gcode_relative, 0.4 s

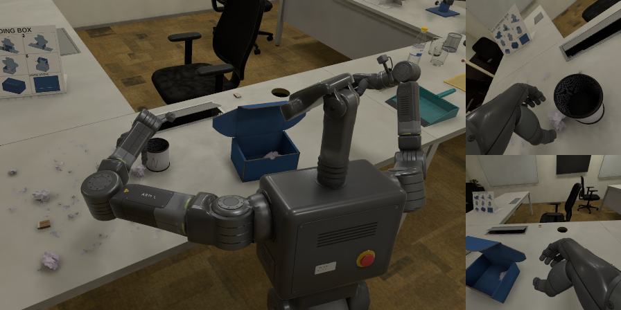R 561 -350 261, 0 64 -76, 100 0 0, 37, tips 15 21 124, 21 73 125, 4 72 125, -12 73 122, -28 75 109. L 624 379 80, 0 0 -100, -89 -46 0, 64, tips 15 -8 124, 21 -86 126, 4 -86 125, -13 -87 121, -27 -88 109. Base. Camera -514 435 963, 74 -27 -61, -29 -95 6

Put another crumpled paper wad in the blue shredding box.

T1 G91 G1 X0.0 Y0.0 Z0.0 A0.0 B0.0 C0.0 S36.5
T2 G91 G1 X0.4 Y0.1 Z-35.3 A0.0 B0.0 C0.0 S87.9
T2 M100 (thumb) 0.0 6.6 0.1
T2 M100 (index) 0.0 -6.8 0.1
T2 M100 (middle) 0.0 -7.1 0.0
T2 M100 (ring) 0.0 -6.7 0.1
T2 M100 (little) -0.2 -7.9 -3.8
